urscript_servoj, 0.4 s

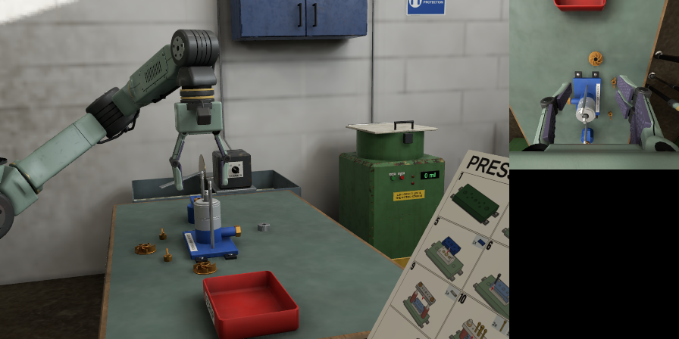R joints -35 119 70 89 60 108 24, 673 -140 176, 0 0 -100, -100 -3 0, 74. Torso joints 551. Base. Camera 582 -1113 370, 19 96 -18, 98 -20 -3
servoj([-0.6100, 2.0732, 1.2185, 1.5529, 1.0457, 1.8849, 0.4180])
rq_move(97)
set_torso([0.551])
set_base([0.000, 0.000, 0.0000])

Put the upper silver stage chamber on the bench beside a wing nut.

servoj([-0.7937, 2.0346, 1.1577, 1.5343, 1.0834, 1.9569, 0.6006])
set_base([0.000, 0.000, -0.0002])
